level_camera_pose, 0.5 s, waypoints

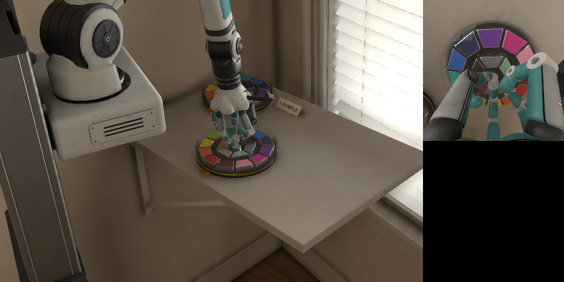R -11 903 1453, 4 100 -4, -97 3 -24, 17, tips 0 -17 147, 26 -9 108, 9 13 147, -10 13 146, -25 -9 108. Base. Camera 956, -4 53 85, 100 8 0
R497726613504600496403503476017t500500500i500500500m500500500r500500500l500500500 B500500500

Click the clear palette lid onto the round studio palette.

R497727613504600496403503476001t500504498i500500501m497496498r504496497l500500501
